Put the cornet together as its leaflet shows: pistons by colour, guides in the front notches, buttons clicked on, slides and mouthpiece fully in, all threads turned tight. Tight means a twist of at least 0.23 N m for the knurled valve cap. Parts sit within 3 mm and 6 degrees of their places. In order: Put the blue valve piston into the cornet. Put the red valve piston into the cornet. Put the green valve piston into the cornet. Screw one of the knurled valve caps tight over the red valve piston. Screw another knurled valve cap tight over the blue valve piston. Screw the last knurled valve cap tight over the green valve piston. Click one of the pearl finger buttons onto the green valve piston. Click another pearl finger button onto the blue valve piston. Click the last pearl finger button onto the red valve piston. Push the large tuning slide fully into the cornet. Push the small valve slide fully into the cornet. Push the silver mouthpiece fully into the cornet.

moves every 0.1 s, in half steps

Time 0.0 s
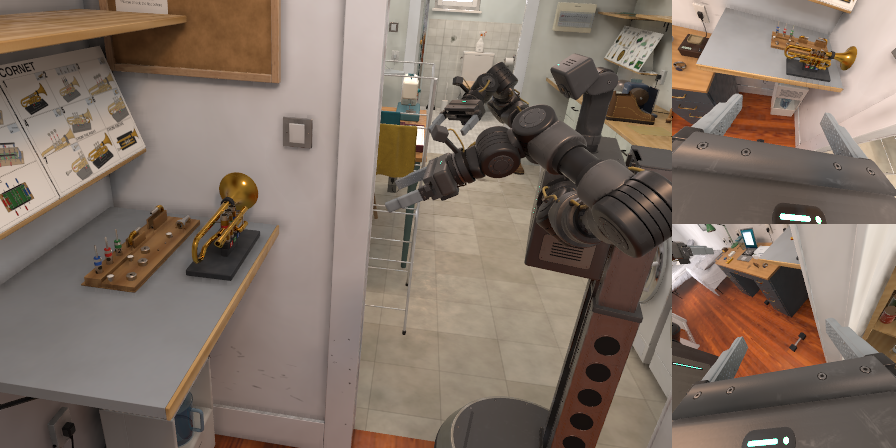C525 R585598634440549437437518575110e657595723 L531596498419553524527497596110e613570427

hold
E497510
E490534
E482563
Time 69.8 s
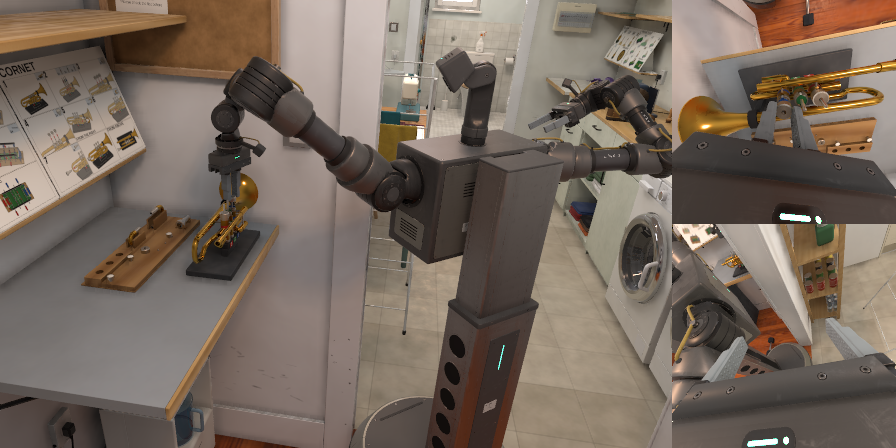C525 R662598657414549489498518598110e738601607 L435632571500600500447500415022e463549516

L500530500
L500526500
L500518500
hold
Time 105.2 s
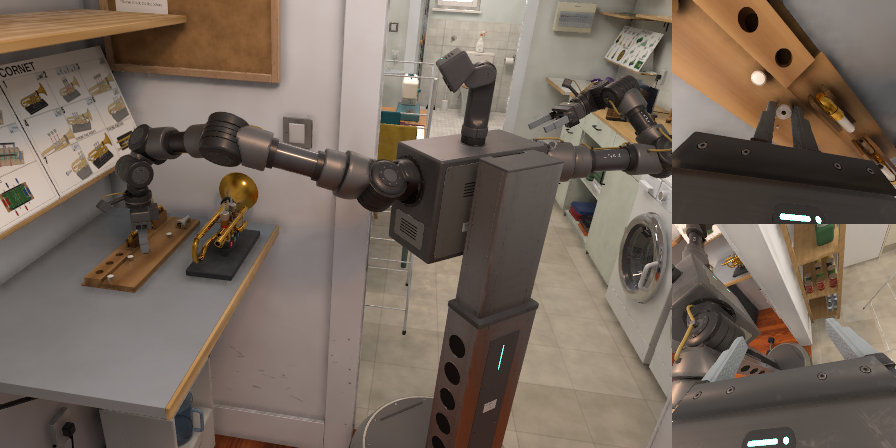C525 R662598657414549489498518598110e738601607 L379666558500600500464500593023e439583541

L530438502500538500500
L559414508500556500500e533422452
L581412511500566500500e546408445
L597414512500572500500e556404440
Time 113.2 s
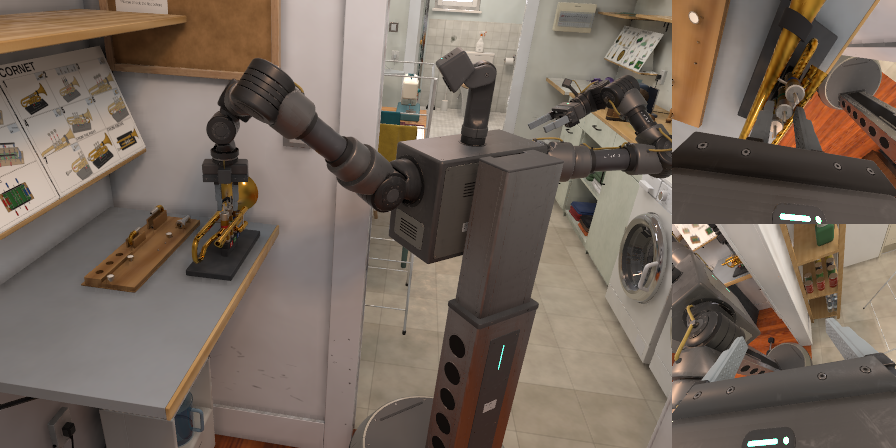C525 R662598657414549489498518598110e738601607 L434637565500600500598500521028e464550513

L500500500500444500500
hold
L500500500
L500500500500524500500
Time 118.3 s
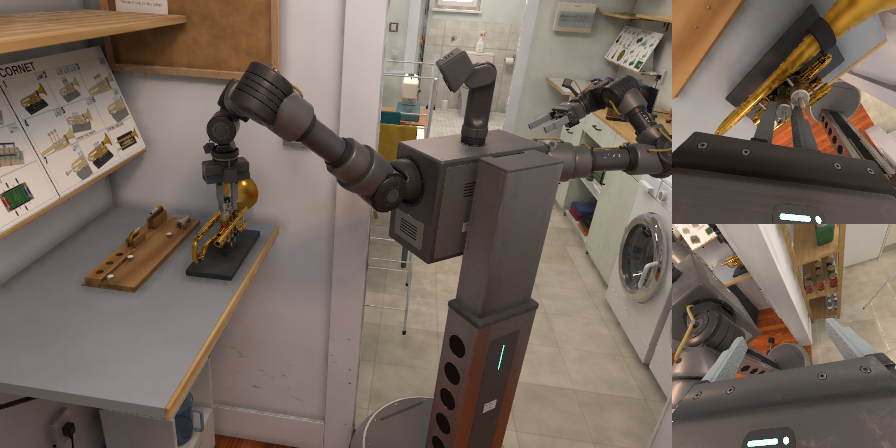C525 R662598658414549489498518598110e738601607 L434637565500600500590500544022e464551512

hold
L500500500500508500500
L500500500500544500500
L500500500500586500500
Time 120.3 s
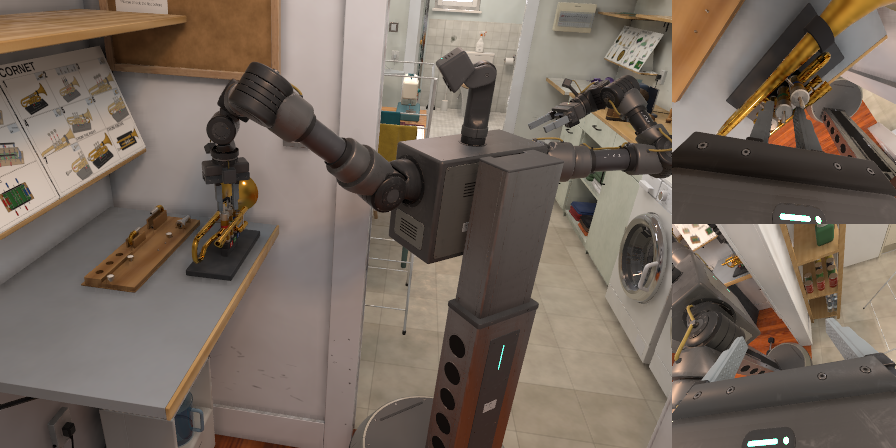C525 R662598657414549489498518598110e738601607 L434637565500600501590499543028e464551512

L500500500498492500500
L500500500498500500472
L500498500500500500500
hold
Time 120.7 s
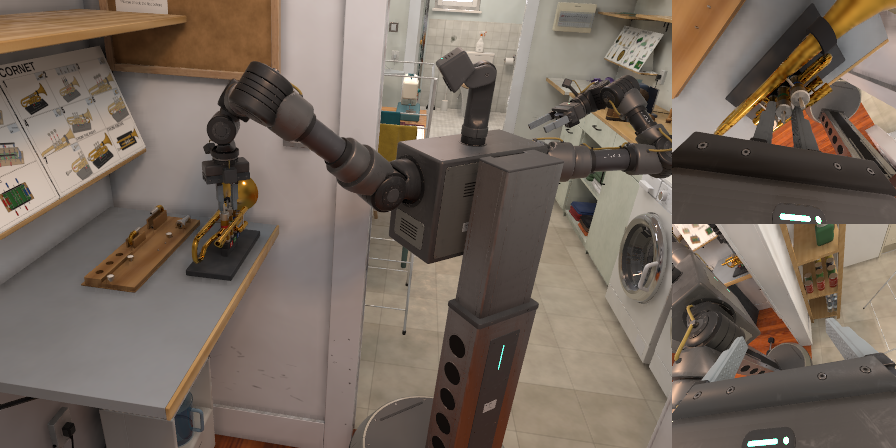C525 R662598658414549489498519598110e738601607 L434637565500600500590500544023e464551512

hold
L500498500500508500500
L500498500500544500500
L500498500500586500500
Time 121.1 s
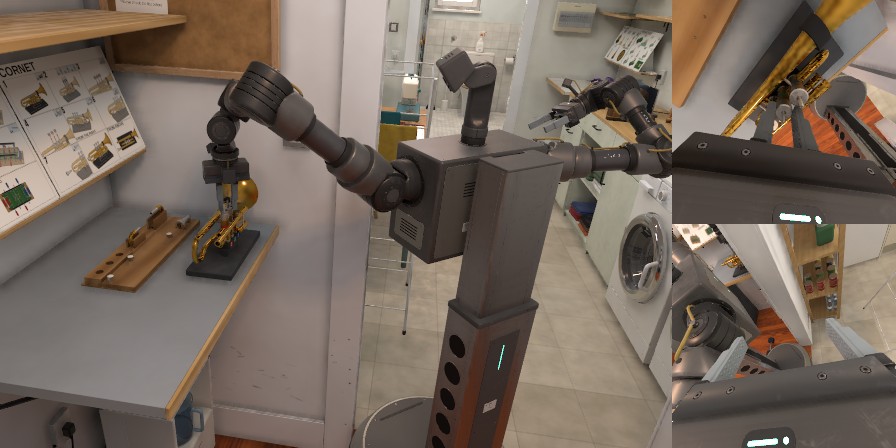C525 R662598657414549489498518598110e738601607 L434637565500600500596500528023e464550512

L500498500500614500500
L500498500500622500500
L500498500500622500500
L498498500500614500510
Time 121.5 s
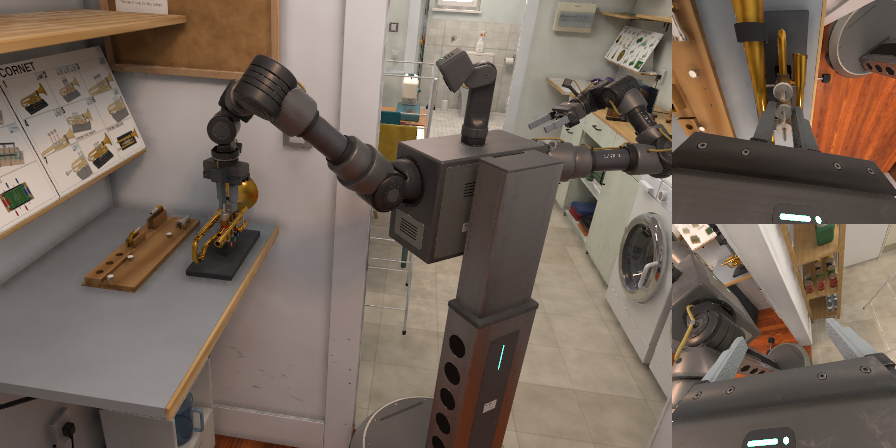C525 R662598657414549489498518598110e738601607 L434637565500600500587500451023e465548514

L498498500500576500505
L498498500500536500500
hold
hold
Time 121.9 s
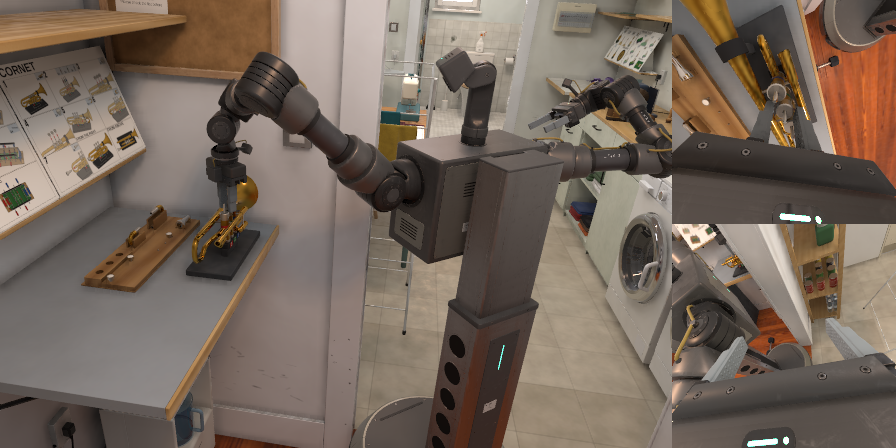C525 R662598657414549489498518598110e738601607 L434637565500600500573500431028e466547515

hold
L500500500500492500500
L500500500500454500500
L500500500500412500500
L500500500500386500500
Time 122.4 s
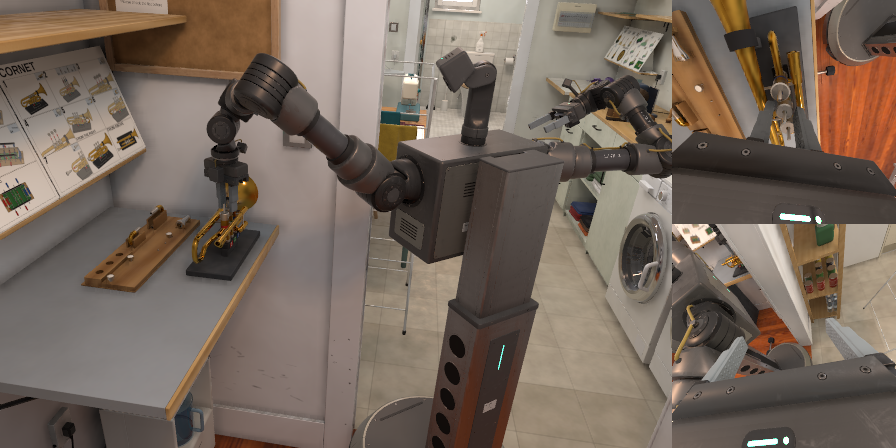C525 R663598658414549489498519598110e738601607 L434637565500600500588500453028e466548514

L500500500500380500500
L500500498500378500500
L500500500500386500500
L500500500500422500500
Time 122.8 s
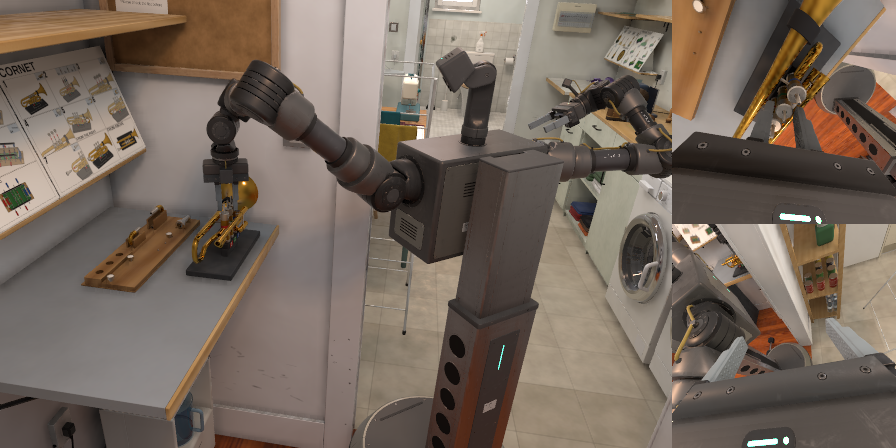C525 R662598657414549489498518598110e738601607 L434637565500600500596500529028e464550512

hold
hold
L500500500500500500472
hold
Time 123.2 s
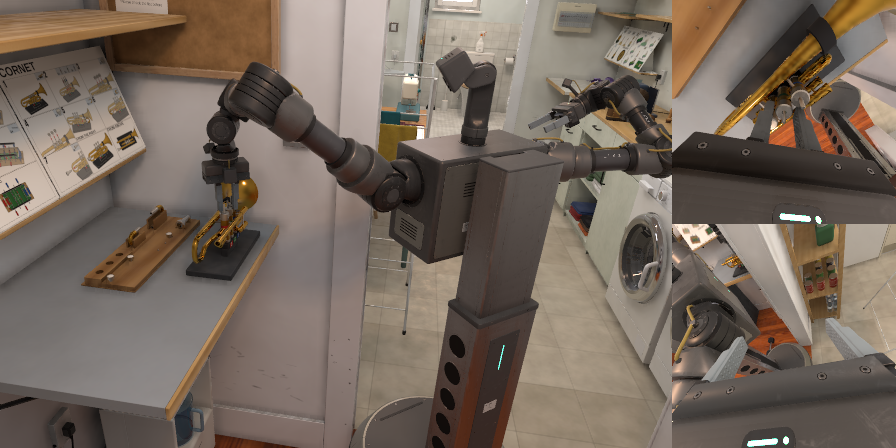C525 R662598657414549489498518598110e738601607 L434637565500600500590500544028e464551512

hold
hold
hold
hold
L500500500500544500500
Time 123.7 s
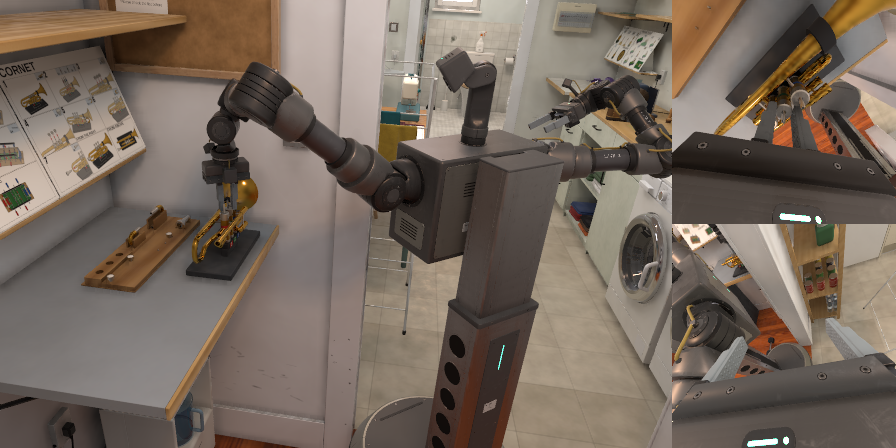C525 R663598657414549489498518598110e738601607 L434637565500600500590500543021e464551512

L500500500500590500500e511482509
L500500500500618500500
L500500500500622500500
L500500500500622500500
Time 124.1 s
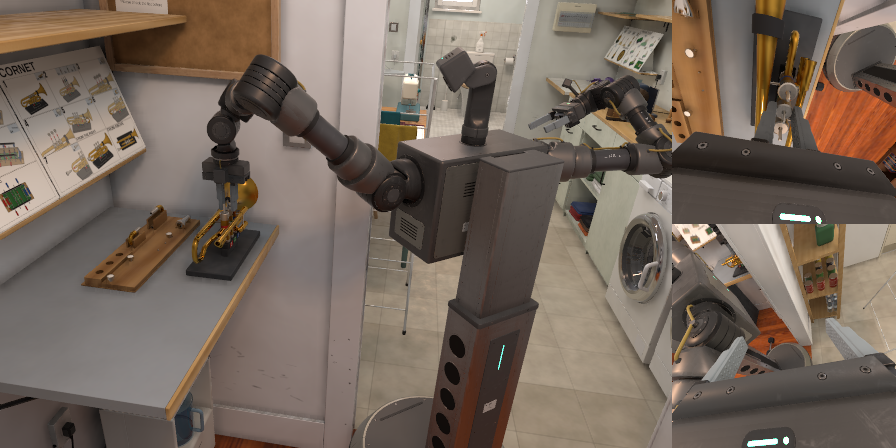C525 R663598658414549489498519598110e738601607 L434637565500600500595500470021e465548514

L498500500500614500510
L498500500500578500507
hold
L498500498500510500500
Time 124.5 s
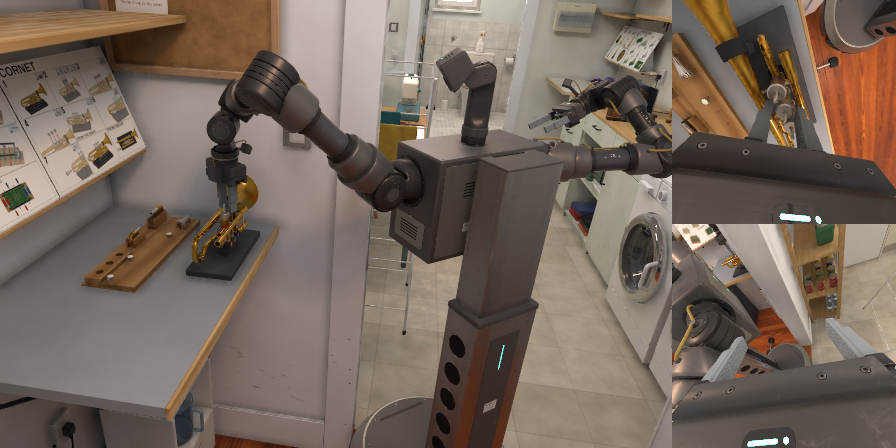C525 R662598658414549489498518598110e738601607 L434637565500600500573500432028e467546515

L500500498500494500500
L500498500500456500500
L502500500500414500500
L500500500500386500500
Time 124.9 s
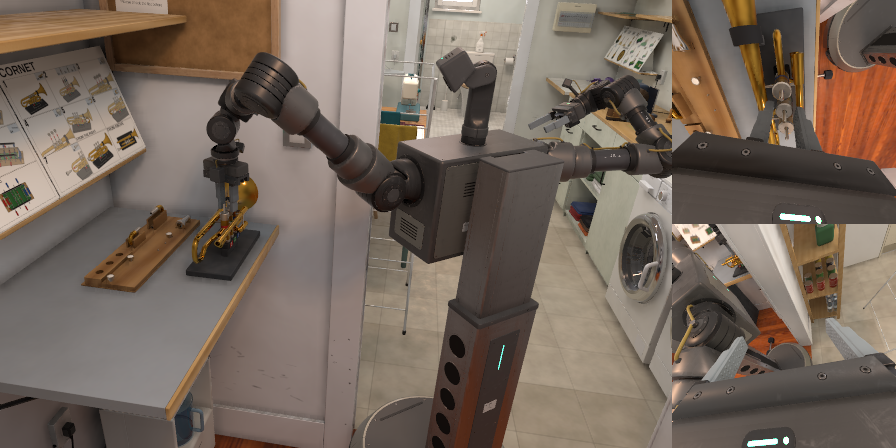C525 R663598658414549489498518598110e738601607 L434637565500600500592500461028e466547514

L500500500500378500500
L498500500500378500500
L500500500500386500500
L500500500500422500500
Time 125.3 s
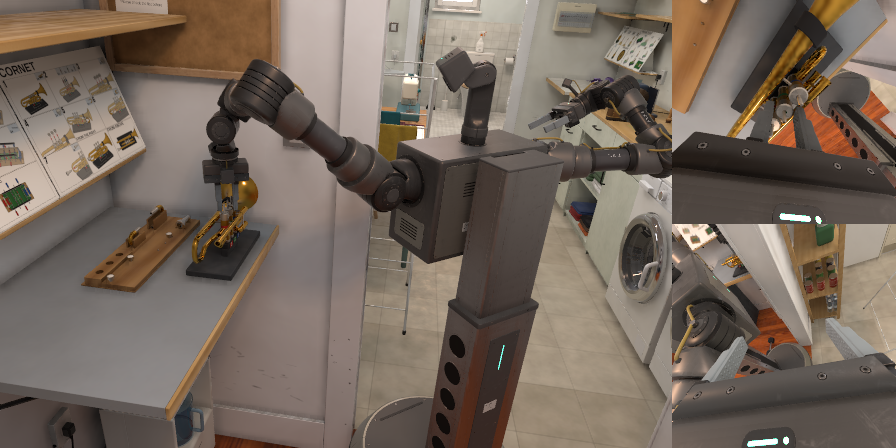C525 R662598657414549489498518598110e738601607 L434637565500600500593500536028e464550513

L502500500500464500500
L500500500
L500500500500500500472
hold
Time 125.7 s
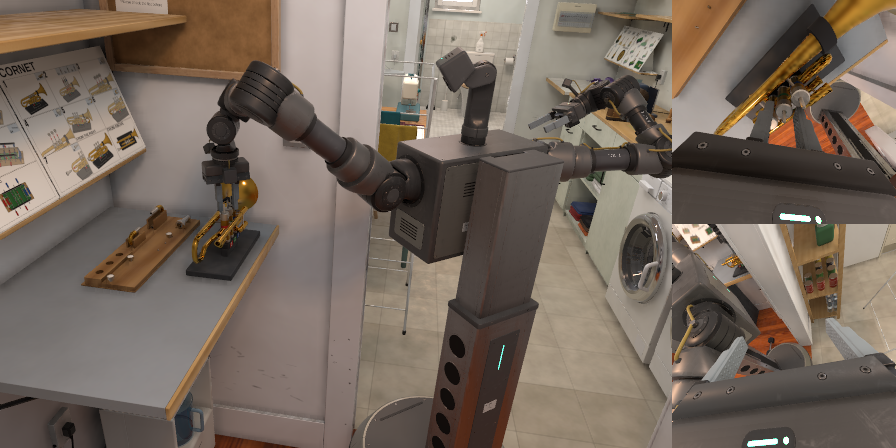C525 R662598657414549489498518598110e738601607 L434637565500600500590500544026e464550512

hold
hold
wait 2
L500500500500544500500
L500500500500590500500
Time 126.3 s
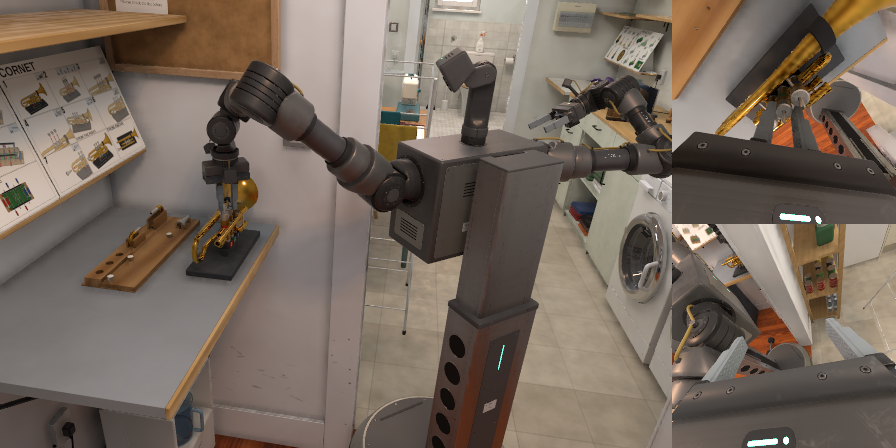C525 R662598657414549489498518598110e738601607 L434637565500600500593499537023e464550512

L500500500500618500500
L500500500500622500500
L500500500500624500500
L498500500500618502500
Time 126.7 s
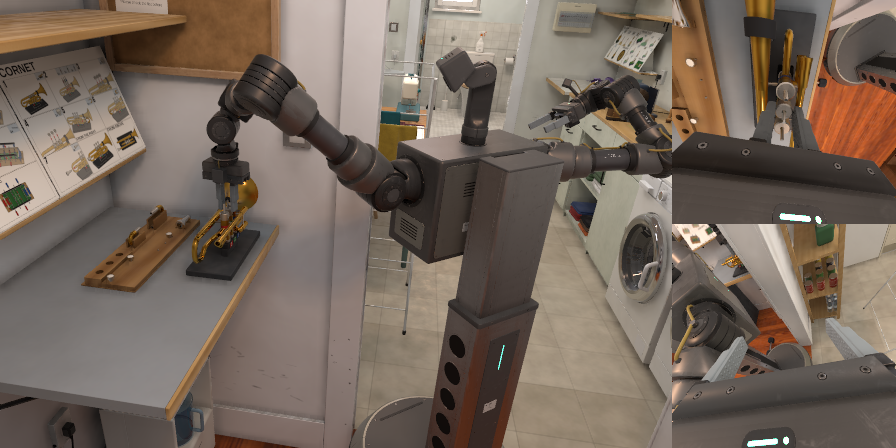C525 R663598657414549489498518598110e738601607 L434637565501600500592499461024e466547514

L498500500500578502500
L498500500500536500500
hold
L498500500500502500500
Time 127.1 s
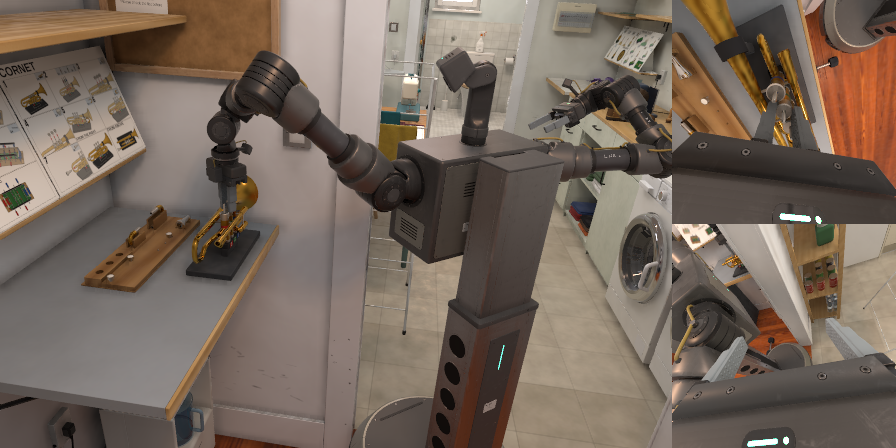C525 R663598657414549489498518598110e738601607 L434637565500600500573499432022e467546515

hold
L498500500500502500510
L498500500500500500507
hold
hold
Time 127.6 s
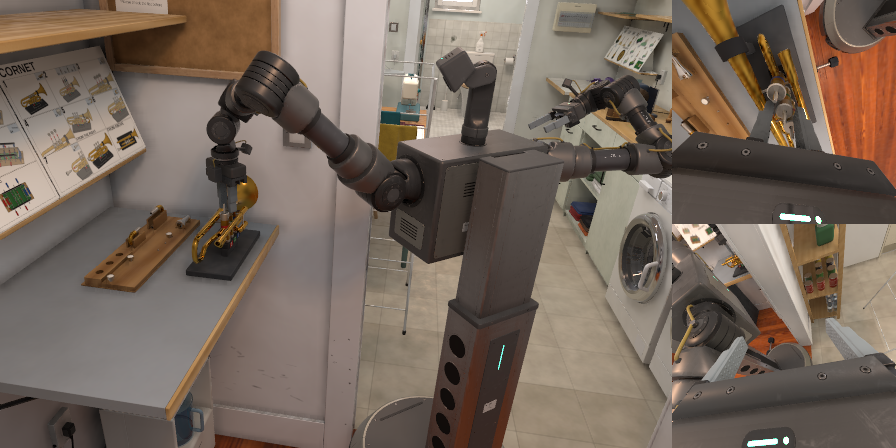C525 R662598657414549489498518598110e738601607 L434637565500600500573500432028e467546515

hold
hold
L500466500
L496438502500494502518e524478500
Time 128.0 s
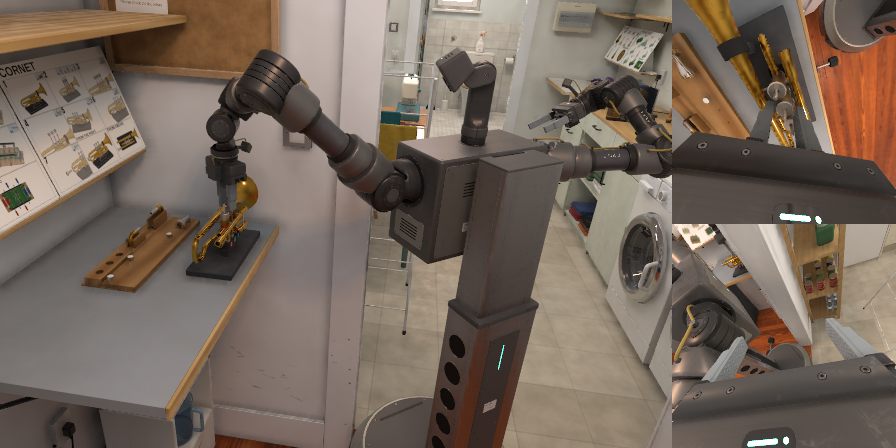C525 R662598657414549489498518598110e738601607 L433634565500600500573500432028e467545515

L479430509504470504500
L455452517506446506500
L423482525508430505500
L400510533510426505500
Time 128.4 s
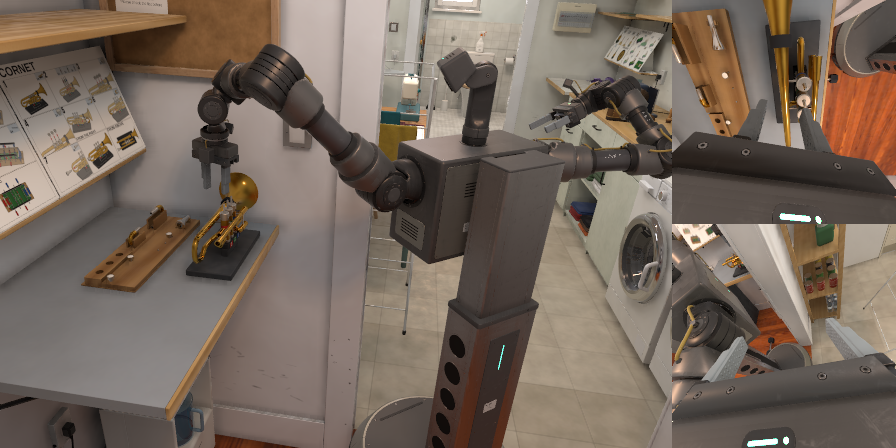C525 R663598657414549489498518598110e738602608 L424626568496600503592505462046e468543518

L390534537512426505500
L392546537512426505500
L400554533512426505500
L408562532514426505500
